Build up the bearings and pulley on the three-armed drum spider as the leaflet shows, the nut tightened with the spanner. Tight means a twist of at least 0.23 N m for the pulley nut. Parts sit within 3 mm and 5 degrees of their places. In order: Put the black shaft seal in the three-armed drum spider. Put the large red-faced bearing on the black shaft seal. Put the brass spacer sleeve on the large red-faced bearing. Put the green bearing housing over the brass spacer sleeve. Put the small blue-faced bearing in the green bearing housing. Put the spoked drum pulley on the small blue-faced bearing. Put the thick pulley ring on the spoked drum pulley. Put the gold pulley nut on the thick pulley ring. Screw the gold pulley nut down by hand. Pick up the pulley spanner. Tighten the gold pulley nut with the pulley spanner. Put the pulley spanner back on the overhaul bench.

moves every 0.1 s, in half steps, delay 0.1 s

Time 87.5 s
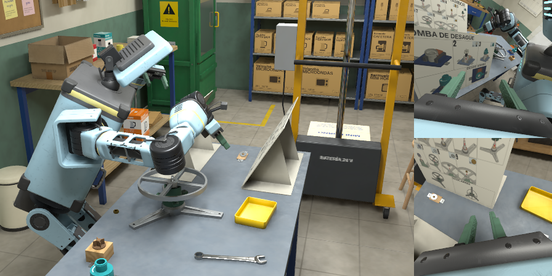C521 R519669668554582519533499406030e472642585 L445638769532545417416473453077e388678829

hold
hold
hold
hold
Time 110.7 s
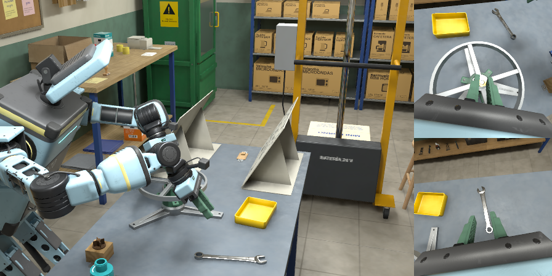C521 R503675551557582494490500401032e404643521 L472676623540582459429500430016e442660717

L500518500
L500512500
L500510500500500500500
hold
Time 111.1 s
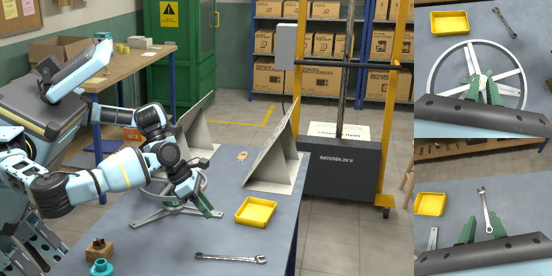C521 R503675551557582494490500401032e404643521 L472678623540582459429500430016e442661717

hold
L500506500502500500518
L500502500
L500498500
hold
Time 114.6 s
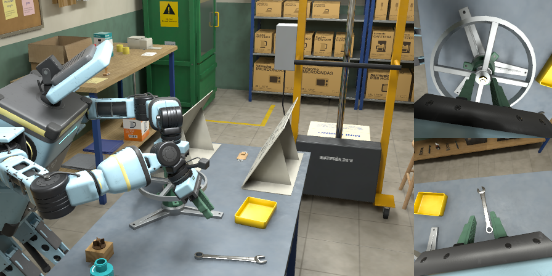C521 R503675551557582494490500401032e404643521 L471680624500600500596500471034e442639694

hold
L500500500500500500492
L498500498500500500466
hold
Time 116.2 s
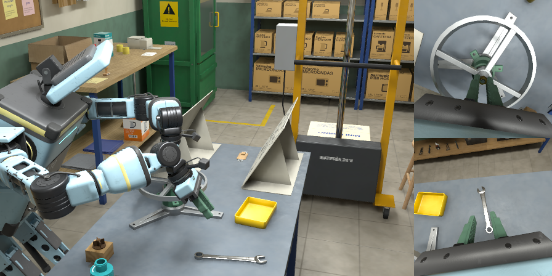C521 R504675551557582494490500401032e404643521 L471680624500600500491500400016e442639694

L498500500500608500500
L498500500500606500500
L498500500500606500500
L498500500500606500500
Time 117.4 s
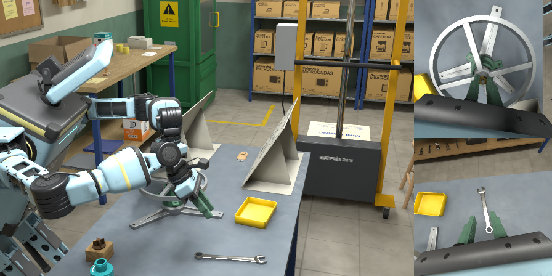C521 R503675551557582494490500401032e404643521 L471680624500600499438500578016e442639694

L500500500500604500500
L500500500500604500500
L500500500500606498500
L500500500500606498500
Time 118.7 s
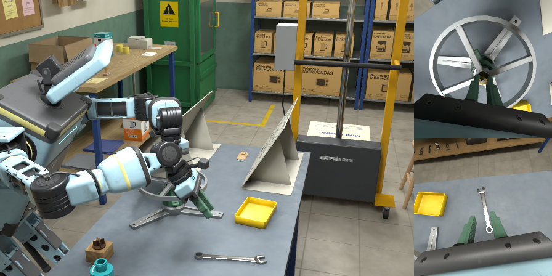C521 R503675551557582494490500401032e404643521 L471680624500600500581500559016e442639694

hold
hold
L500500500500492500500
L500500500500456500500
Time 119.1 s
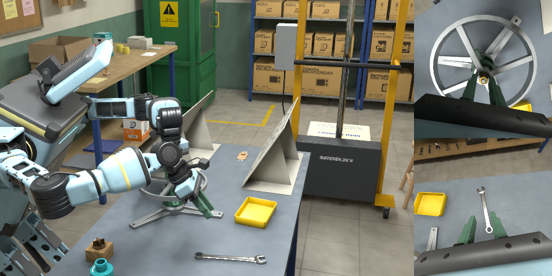C521 R503675551557582494490500401032e404643521 L471680624500600500581500559026e442639694

L500500500500416500500
L500500500500398500500
L500500500500396500500
L500500500500396500500
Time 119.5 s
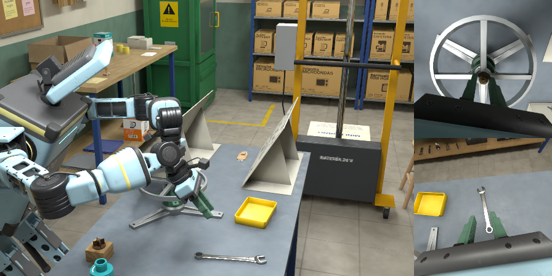C521 R503675551557582494490500401032e404643521 L471680624500600500541500591026e442639694

L500500500500396500500
L500500500500396500500
L500500500500394500500
L500500500500394500500
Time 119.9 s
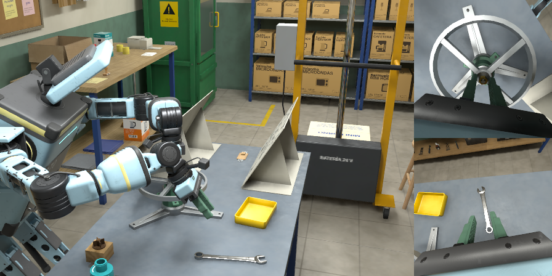C521 R503675551557582494490500401032e404643521 L471680624500600500465500594026e442639694

L500500500500396500500
L500500500500396500500
L500500500498396500500
L500500500498396500500
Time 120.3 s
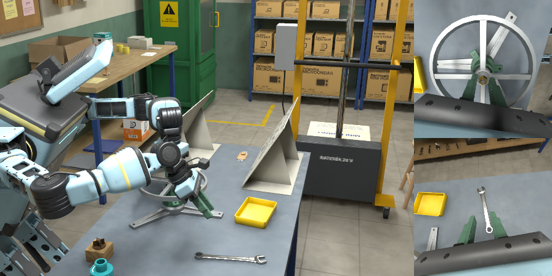C521 R503675551557582494490500401032e404643521 L471680624500600500409500541026e442639694

L500502502500396500500
L500502500500396500500
L500500500500394500500
L500500500500394500500
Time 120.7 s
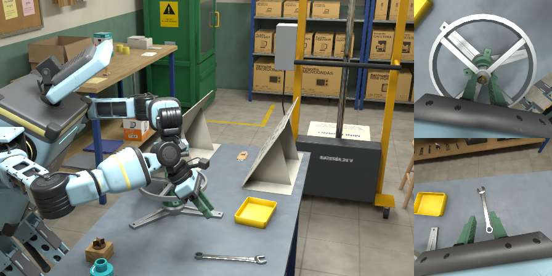C521 R503675551557582494490500401032e404643521 L471681624500600500407500464026e442639694

L500500500500396500500
L500500500500396500500
L500500500500396500500
L500500500500396500500
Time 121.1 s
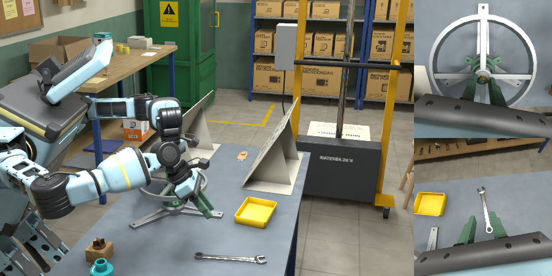C521 R503675551557582494490500401032e404643521 L471681624500600500460500408026e442639694

L500500500500396500500
L500500500500396500500
L500500500500394500500
L500500500500394500500
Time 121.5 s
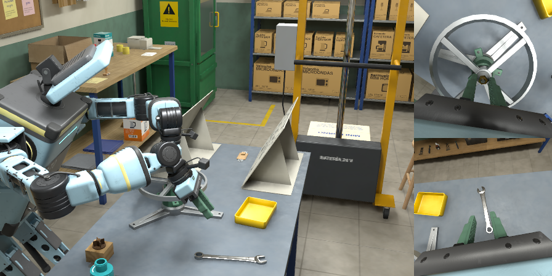C521 R503675551557582494490500401032e404643521 L471681624500600500536500407026e442639694

L500500500500400500500
L500500500500426500500
L500500500500456500500
L500500500500480500500
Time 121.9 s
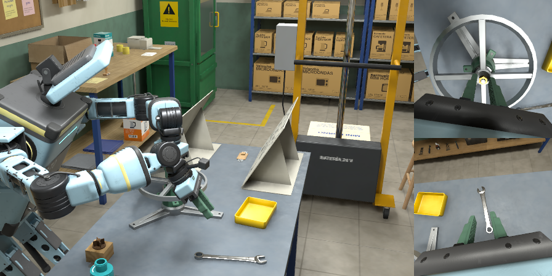C521 R503675551557582494490500401032e404643521 L471681624500600500588500452026e442639694

hold
hold
L500500500500500500474
hold
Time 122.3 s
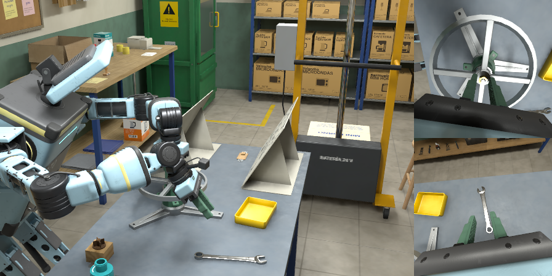C521 R503675551557582494490500401032e404643521 L471681624500600500592500460026e442639694

hold
hold
L500500500500508500500
L500500500500546500500
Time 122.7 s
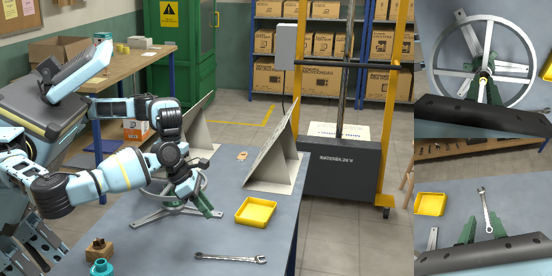C521 R503675551557582494490500401032e404643521 L471681624500600500592500460016e442639694

L500500500500588500500
L500500500500606500500
L500500500500610500500
L500500500500610500500
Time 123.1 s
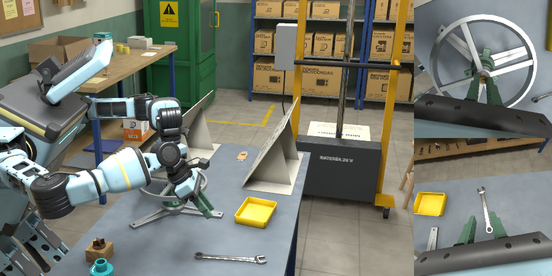C521 R503675551557582494490500401032e404643521 L471681624500600500558500418016e442639694

L500500500500610500500
L500500500500610500500
L500500500500612500500
L500500500500612500500
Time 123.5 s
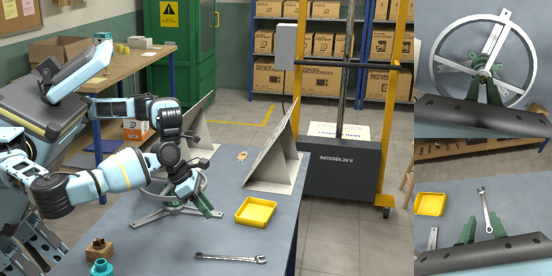C521 R503675551557582494490500401032e404643521 L471681624500600500479500402016e442639694

L500500500500610500500
L500500500500610500500
L500500500500610498500
L500500498500610498500
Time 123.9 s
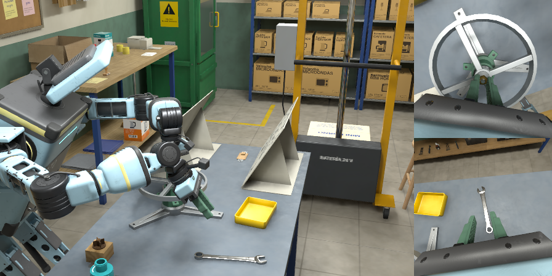C521 R503675551557582494490500401032e404643521 L471681624500600500413500450016e442640694

L500500498500610500500
L500500498500610500500
L498500500500612498500
L498500500500612498500
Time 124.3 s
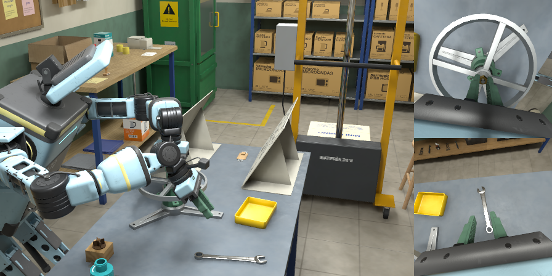C521 R503675551557582494490500401032e404643521 L471681624500600500405500530016e442640694

L498500500502610500500
R498500500 L498500500500610500500
L498500500500610500500
L498500500502610500500
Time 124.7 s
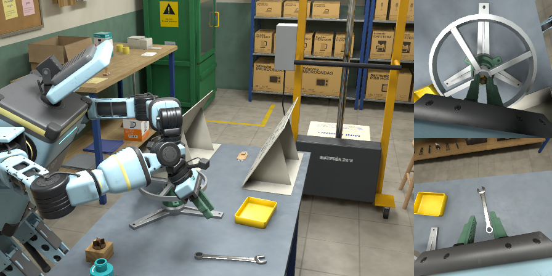C521 R503675551557582494490500401032e404643521 L471681624500600499458501591016e442640694

L498500500500612500500
L498500500500612500500
L498500500500608500500
L498500500500592500500
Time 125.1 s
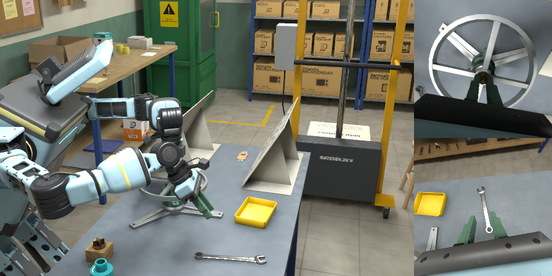C521 R503675551557582494490500401032e403643521 L471681624500600500539500592016e442640694

L498500500500570500500
L498500500500540500500
hold
hold
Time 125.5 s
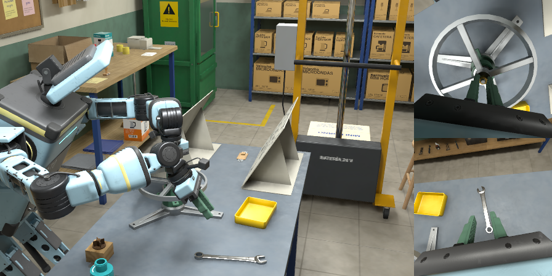C521 R503675551557582494490500401032e403643521 L471681624500600499580500560016e442640694

hold
L498500500500500500510
hold
hold
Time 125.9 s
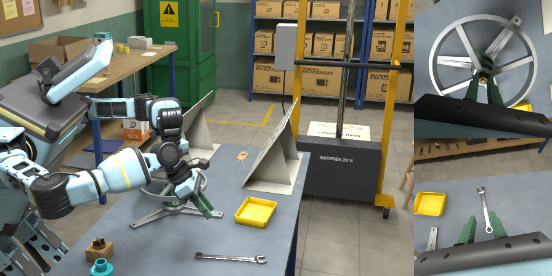C521 R503675551557582494490500401032e403643521 L471681624500600500581500559025e442640694

hold
L502500500500476500500
L502500500500434500500
L500500500500406500500
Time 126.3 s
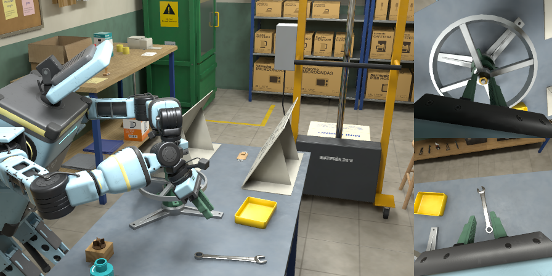C521 R503675551557582494490500401032e403643521 L471681624500600500572500570026e442640694

L500500500500396500500
L500500500500394500500
L500500500500396500500
L500500500500396500500
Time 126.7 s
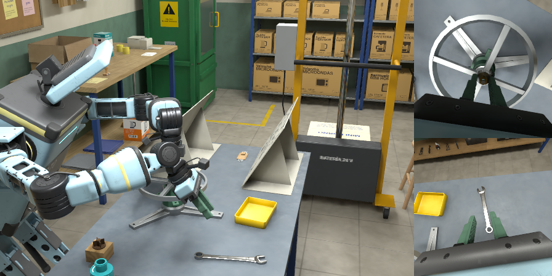C521 R503675551557582494490500401032e403643521 L471681624500600500502500600026e442640694

L500500500500396500500
L500500500500396500500
L500500500500396500500
L500500500500394500500
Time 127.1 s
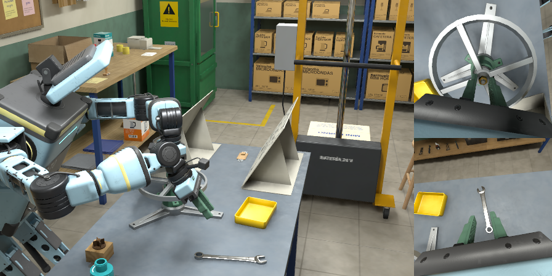C521 R503675551557582494490500401032e403643521 L471681624500600500431500573026e442639694

L500500500498394500500
L500500500498396500500
L500500502500396500500
L500500500500396500500
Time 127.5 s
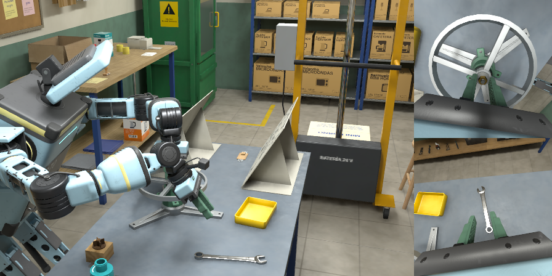C521 R503675551557582494490500401032e403643521 L471681624500600500400500502026e442640694

L500500500500396500500
L500500500500396500500
L500500500500394500500
L500500500500394500500
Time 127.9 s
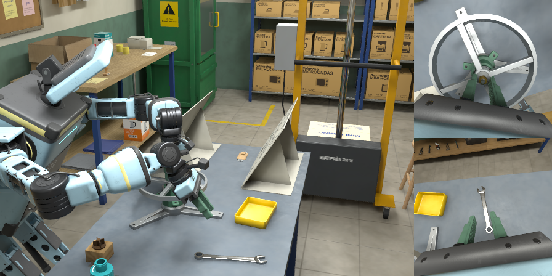C521 R503675551557582494490500401032e403643521 L471681624500600500428500431026e442640694

L500500500500396500500
L500500500500396500500
L500500500500396500500
L500500500500396500500
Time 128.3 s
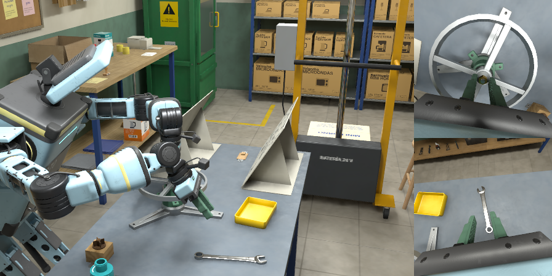C521 R503675551557582494490500401032e403643521 L471681624500600500498500400026e442640694

L500500500500396500500
L500500500500396500500
L500500500500396500500
L500500500500412500500
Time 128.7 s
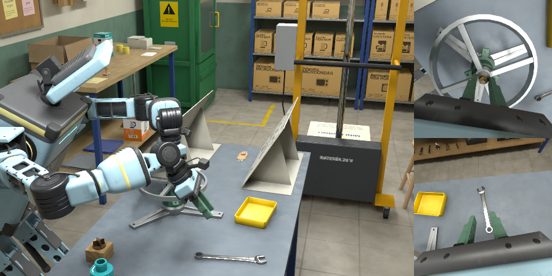C521 R503675551557582494490500401032e403643521 L471681624500600500569500428026e442640694

L500500500500440500500
L500500500500468500500
L500500500500488500500
hold
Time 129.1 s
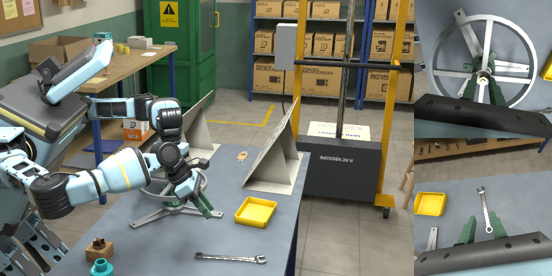C521 R503675551557582494490500401032e403643521 L471681624500600500592500460026e442640694

hold
L500500500500500500474
hold
hold
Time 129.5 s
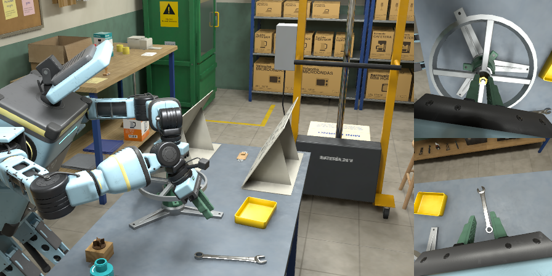C521 R503675551557582494490500401032e403643521 L471681624500600500592500460016e442640694

hold
L500500500500526500500
L500500500500570500500
L500500500500600500500
